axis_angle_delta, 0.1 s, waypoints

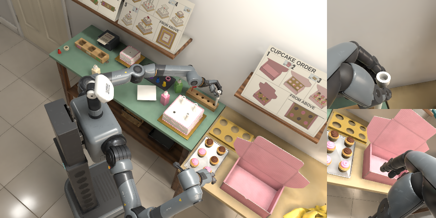R 329 -509 318, 0 0 -100, 100 0 0, 96, tips 17 -13 122, 29 106 123, 6 107 125, -18 107 121. L 842 -43 155, 29 -68 -67, -92 -39 0, 10, tips 17 -33 124, 25 -58 124, 6 -61 125, -13 -41 58. Base. Camera -193 -824 1632, 36 46 -81, 86 -50 10

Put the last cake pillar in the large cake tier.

right position: 0.0 -0.1 0.0
left position: -0.3 -1.3 1.0; rotation: 0.56 0.42 -0.71 0.9; gripper: 0.0; thumb: 0.1 -1.1 -0.3; index: 0.0 0.4 -0.2; middle: 0.0 0.5 -0.2; ring: 0.0 -0.1 -0.2
base: 0.0 0.0 0.0
